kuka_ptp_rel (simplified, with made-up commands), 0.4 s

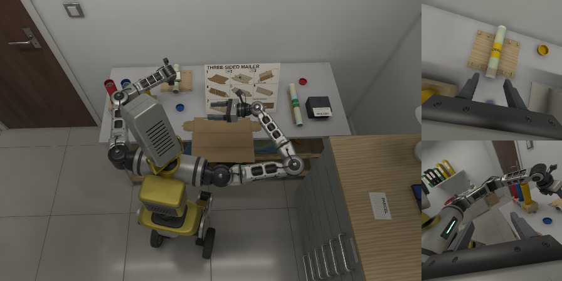R joints 111 75 -96 118 -10 56 -55, 339 -122 374, -10 97 -21, 97 4 -24, 80. L joints 91 24 -93 64 67 -72 61, 661 178 147, 48 13 -87, 27 -96 0, 54. Torso joints 339. Base. Camera -441 -284 1508, 48 10 -87, 20 -98 0

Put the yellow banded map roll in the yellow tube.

R: PTP_REL {A1 0.68, A2 -0.26, A3 0.35, A4 -0.40, A5 0.15, A6 0.30, A7 0.92}
L: PTP_REL {A1 -3.53, A2 -1.05, A3 -3.00, A4 -1.30, A5 -1.98, A6 5.31, A7 1.28}
L: GRIP(57.1)
SET_torso({t1 -6.0})
